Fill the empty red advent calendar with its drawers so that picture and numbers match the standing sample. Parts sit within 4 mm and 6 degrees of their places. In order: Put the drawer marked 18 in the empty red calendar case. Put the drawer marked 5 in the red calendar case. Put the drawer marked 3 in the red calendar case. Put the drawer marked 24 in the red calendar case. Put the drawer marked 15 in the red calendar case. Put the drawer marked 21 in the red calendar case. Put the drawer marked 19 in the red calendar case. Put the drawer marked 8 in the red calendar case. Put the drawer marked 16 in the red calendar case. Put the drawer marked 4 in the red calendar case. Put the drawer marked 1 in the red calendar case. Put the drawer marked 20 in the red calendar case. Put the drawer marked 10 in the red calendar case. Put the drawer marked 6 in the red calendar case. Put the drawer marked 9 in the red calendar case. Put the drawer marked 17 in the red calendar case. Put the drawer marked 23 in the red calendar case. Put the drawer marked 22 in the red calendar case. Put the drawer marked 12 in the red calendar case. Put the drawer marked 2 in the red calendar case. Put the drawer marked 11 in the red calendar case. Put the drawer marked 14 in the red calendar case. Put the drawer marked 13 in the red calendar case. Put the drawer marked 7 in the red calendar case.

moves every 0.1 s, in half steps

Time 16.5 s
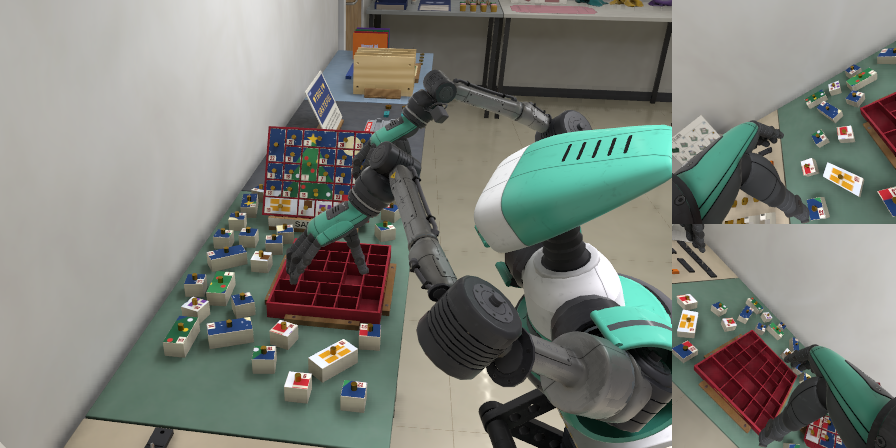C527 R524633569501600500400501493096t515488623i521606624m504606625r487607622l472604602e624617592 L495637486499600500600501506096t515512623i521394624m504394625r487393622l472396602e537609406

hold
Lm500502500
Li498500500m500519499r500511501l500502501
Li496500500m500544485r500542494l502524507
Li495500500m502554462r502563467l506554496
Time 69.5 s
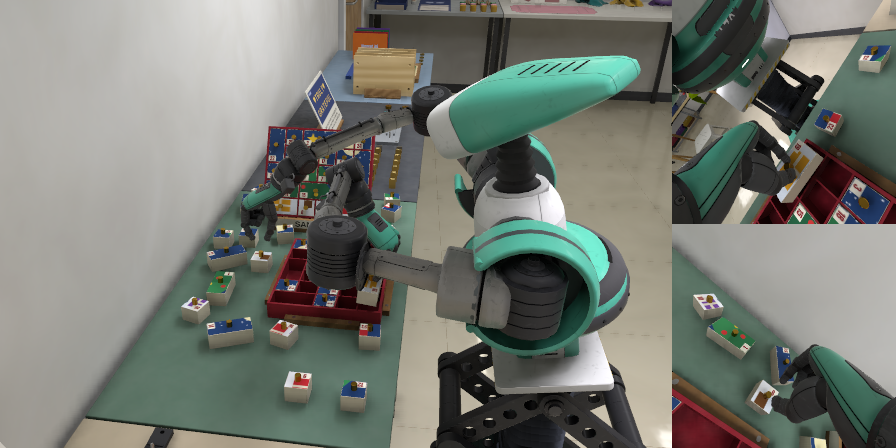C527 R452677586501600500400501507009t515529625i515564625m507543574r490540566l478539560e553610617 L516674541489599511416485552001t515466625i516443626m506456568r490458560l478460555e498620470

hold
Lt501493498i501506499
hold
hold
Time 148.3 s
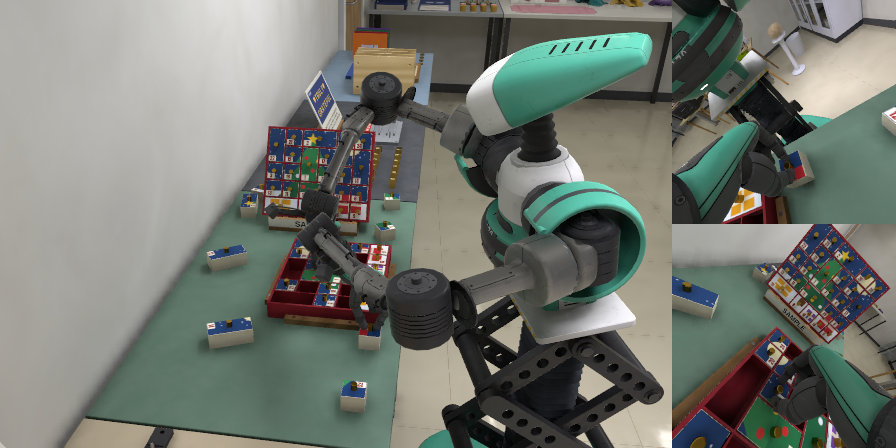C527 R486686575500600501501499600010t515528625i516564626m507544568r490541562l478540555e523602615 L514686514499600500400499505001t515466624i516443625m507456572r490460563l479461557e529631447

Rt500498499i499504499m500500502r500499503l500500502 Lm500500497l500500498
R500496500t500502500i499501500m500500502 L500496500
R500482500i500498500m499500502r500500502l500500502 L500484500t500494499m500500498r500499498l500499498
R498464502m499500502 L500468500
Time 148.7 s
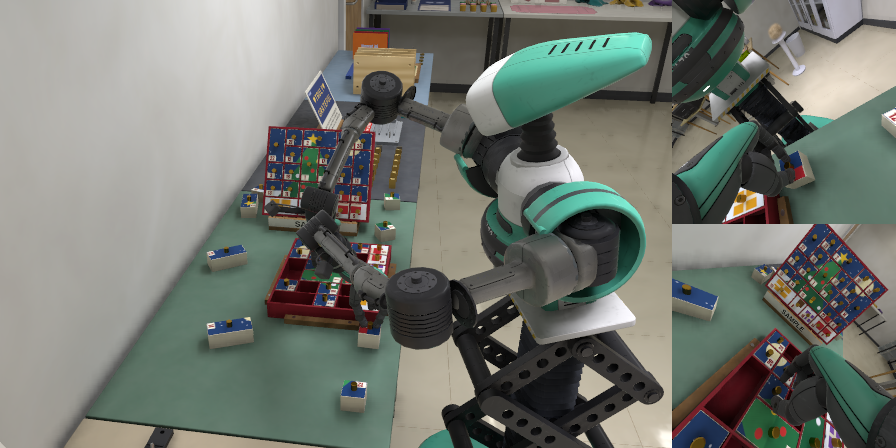C527 R486684575500600501501499600012t516528624i515566625m506544571r490540565l478540558e523602615 L514684514500600500400500505001t515466624i516443626m507456568r490459561l478460555e529631447

R484450505500492500500i500497500m500500502 L502450500
R465448510500480500500m500500502l500499501 L502438502500498500500e498468496
R437462519500464500500m500500502l501499501 L500438508500490500500
R411482528500452500500e509494512 L497446516498480500500
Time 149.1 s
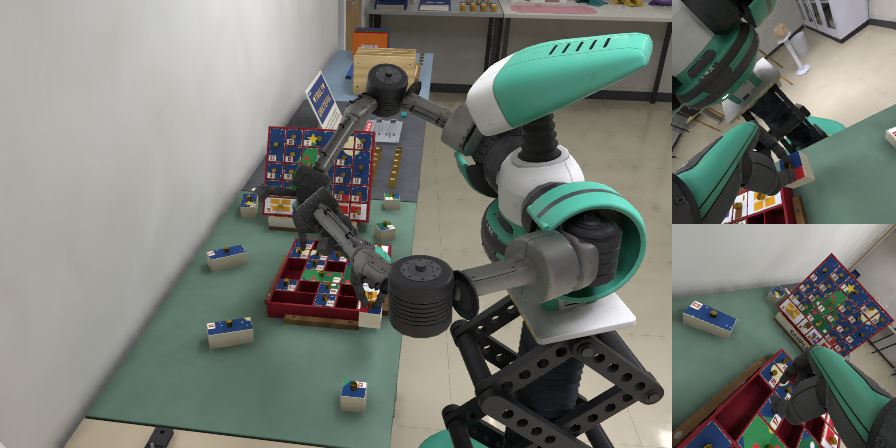C527 R476675578500600501481499598010t516529624i515565625m506543573r490540566l479539559e526598618 L515672515499600500400499500001t515466625i516443626m507456568r490459560l478460554e528625447

R392494533500442500500e507500512 L497466530498462502500
R382500535500436502500e505522522 L496484544498446502500
R380502537500434502500 L496494552498434502500
R382504539500434502500 L496498556498428502500
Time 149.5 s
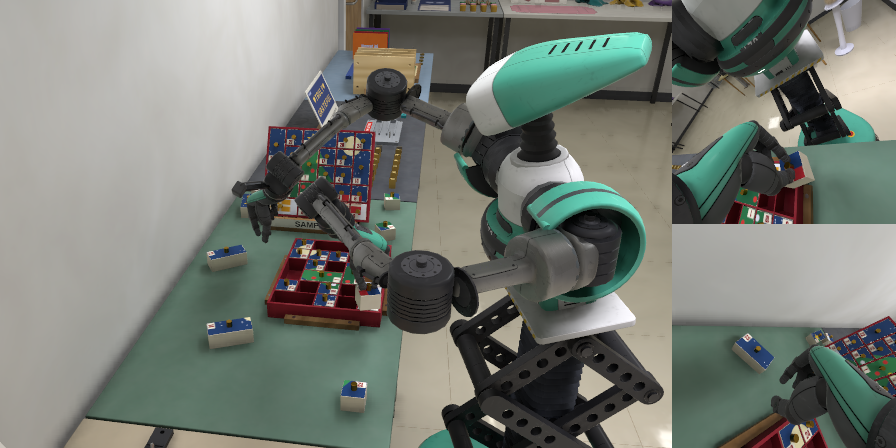C527 R454675584501600500444500583010t516529624i515564625m506543574r490540566l479539559e526601621 L514668523498600498406498466001t514466625i516443626m507456568r490459560l478460554e528623447

R390508535500438502500 L498500556498426502500e502494490
R403510530498446502500 L496500556498426502500e502488490
R429512521498460504500 L494500554496426500500e502488492
R457508512500476504500 L496500556498426500500t502494498e502484496
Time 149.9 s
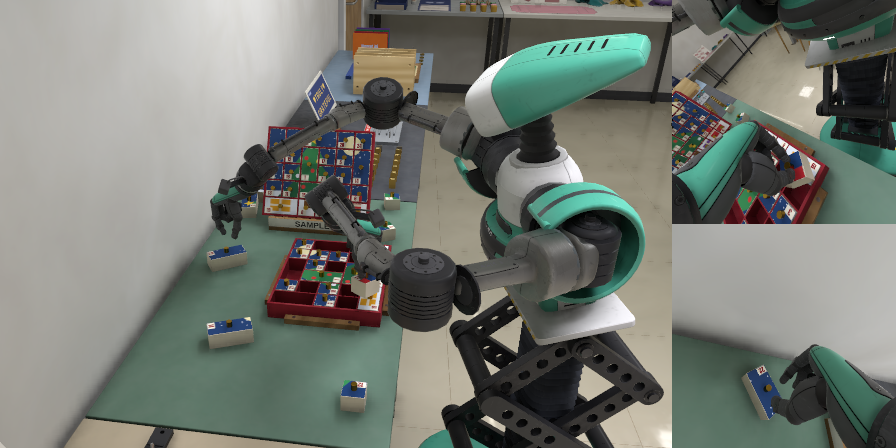C527 R432677591501600500415501553010t516529624i515564625m506543574r490540566l479539559e525607621 L512668537501600494444495418001t514466625i516443626m507456568r490459560l478460554e529621445

R482504505500488502500 L498500556498428500500e502478498
L496498556498428500500
R502502500500500502500 L496500556496426500500
R500502500 L496502556498426500500
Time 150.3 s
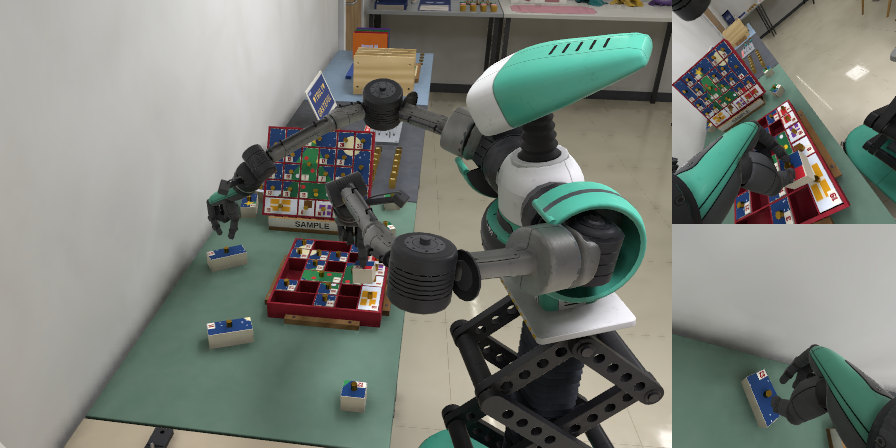C527 R431677591501600500414500551010t516529624i515564625m506543574r490540566l479539559e524607621 L512668549505600493494493400001t515465624i516443626m507456568r490459560l478460554e528615447

L495500558498426498500e497444530
L496500556498426498500
L496500556498426498500
L496500556498426498500
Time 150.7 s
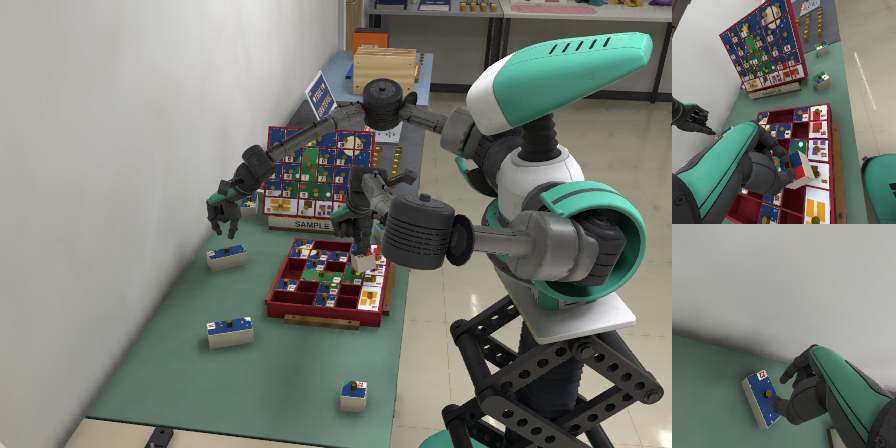C527 R431678591500600500414500551010t516529624i515564625m506543574r490540566l479539559e524607620 L511668561512599496547491412001t515465624i516443626m507456568r490459560l478460554e527604456

L496500556500426498500
L496500556500426498500e504458580
L496500554500426498500e504474588
L496500554500428498500e494512582
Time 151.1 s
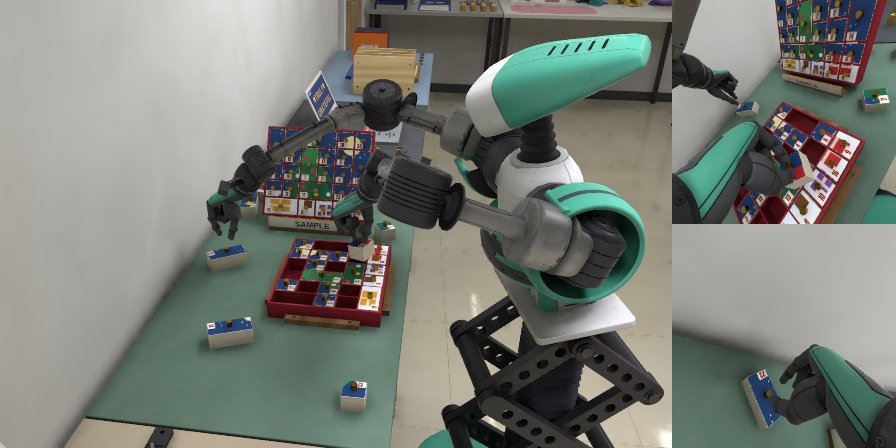C527 R431678591500600500414500551010t516529624i515564625m506543574r490540566l479539559e524608621 L510668573514599503586489450001t515465624i516443626m507456568r490459560l478460554e527596473

L496502552502432498500e491546574
L498510546502440496500e491562568
L499516532502458498500e494560548
L501526518500474500500e497550532
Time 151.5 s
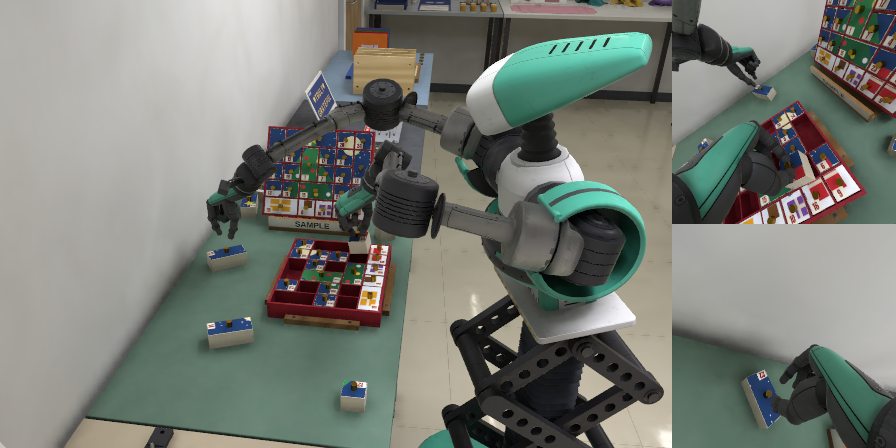C527 R431678591501600500414500551010t516529624i515564625m506543574r490540566l479539559e524607620 L509671582514598510598488485001t515465624i516443626m507456568r490459560l478460554e526607487

L500524508500488500500e497538516
L502518502e498524506
Le498514500
hold
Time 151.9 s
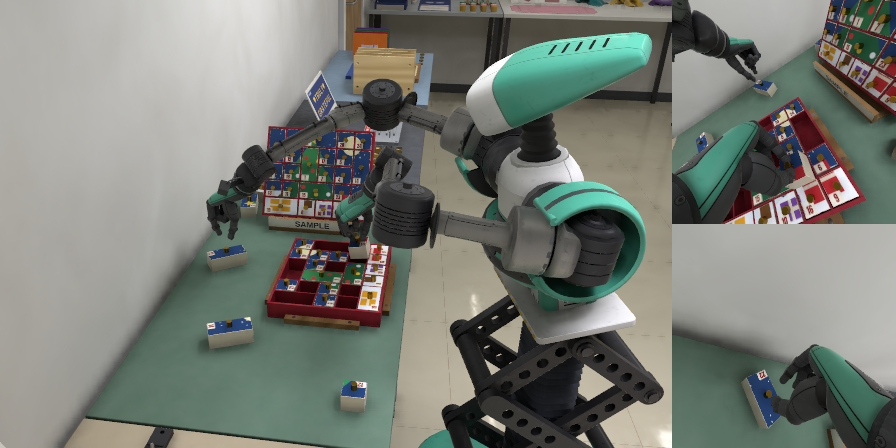C527 R431678591500600500414500551010t516529624i515564625m506543574r490540566l479539559e524607620 L509674583514598511599488488001t515465624i516443626m507456568r490459560l478460554e525613489

hold
L500500500
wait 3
R502500500 L500502500500496500500
R500504500 L500506500502494502500
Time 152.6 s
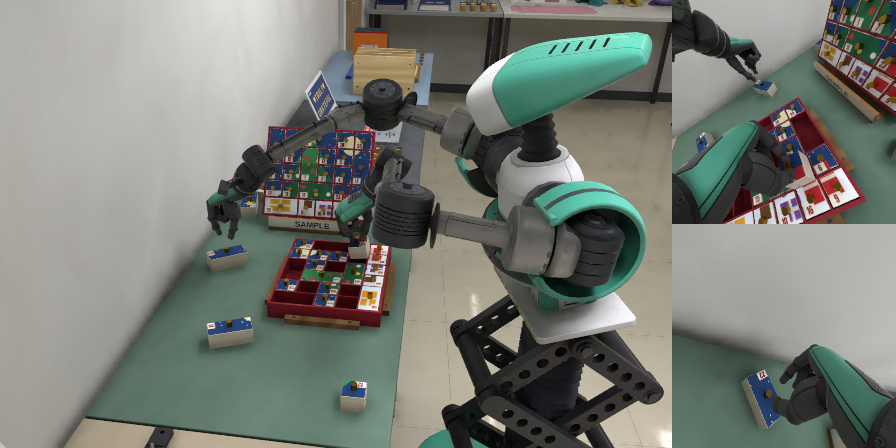C527 R431678591500600500414500551010t516529624i515564625m506543574r490540566l479539559e524607621 L509674583514598511599488488001t515465624i516443626m507456568r490459560l478460554e525613489

R500508500 L498510500502492502500e498518500
R500510500 L498510498500492502500e498520500
R500508500 L496506496e498516498
R500506500 L494502494e498514494
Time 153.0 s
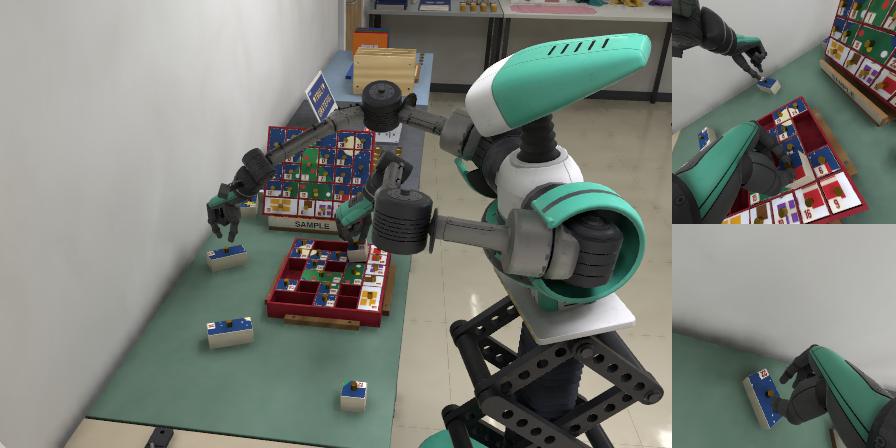C527 R431680591501600500414500551010t516529624i515564625m506543574r490540566l479539559e524608620 L509676583512599512599489494001t515465624i516443626m507456568r490459560l478460554e525617489

R500508500 L494506496e498516494
R500508500 L498510498e500516500
R500508500 L502512500e500516500
R500508500 L502510502500500502500e500512502
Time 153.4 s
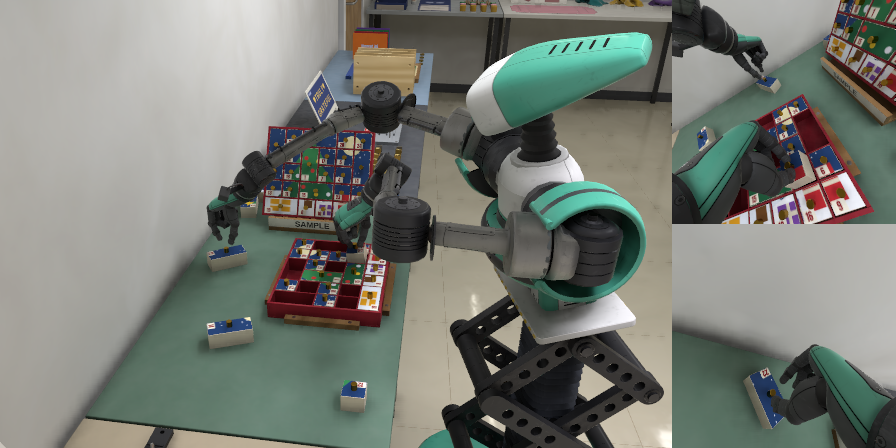C527 R431681591500600500414500551010t516529624i515564625m506543574r490540566l479539559e524609620 L508678582512599512599489494001t516466624i516443626m507456568r490459560l478460554e525620489

R502510500 L504510502498500504500e502512508
R500508500 L504510502496500506500e502510508
R500506500 L504510502496500508500e503510512
R500508500 L506512504496500508500e503512514
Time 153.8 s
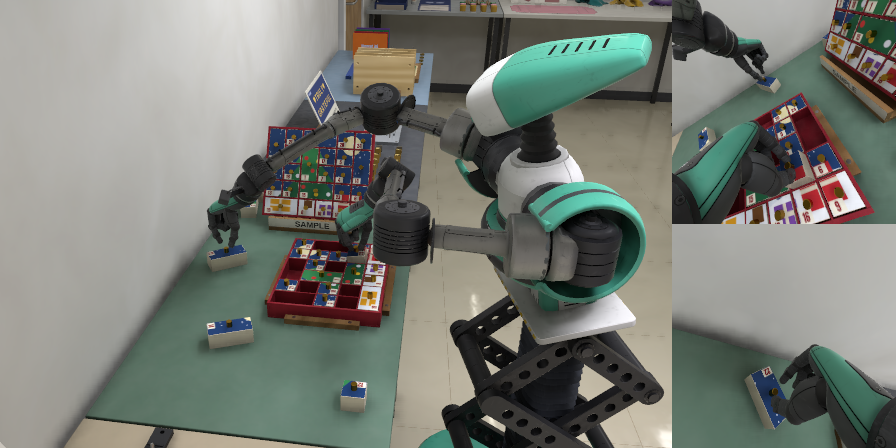C527 R431684591501600500414501551010t516529624i515564625m506543574r490540566l479539559e524610620 L508680582508599510600493494001t516466624i516443626m507456568r490459560l478460554e525623490

R500506500 L506508504494500508500e503508512
R502510498 L504510502494500506500e503510514
R500508500 L504510502496500506500e503512512
R500506500 L506510502496500508500e505512512
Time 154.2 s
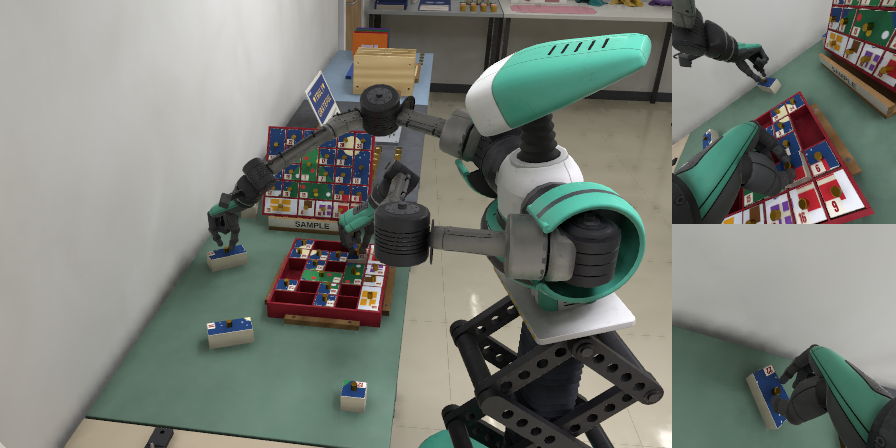C527 R431685591500600500414500551010t516529624i515564625m506543574r490540566l479539559e523611620 L509683583503600506600497494001t515466624i516443626m507456568r490459560l478460554e526625493

R500508500 L506510502496500508500e505512512
R500508498 L504510504496500506500e505512512
R502510500 L504510504496500506500e503514512
R500504500 L504506502
